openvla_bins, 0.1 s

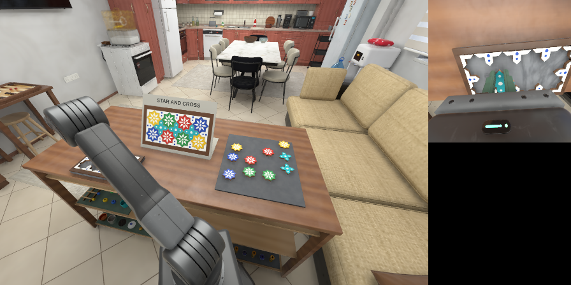R -573 51 825, 0 76 64, 98 13 -16, 18. Base. Camera 633, 0 -77 -64

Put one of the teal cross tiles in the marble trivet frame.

122 130 131 128 128 128 20 128 128 128
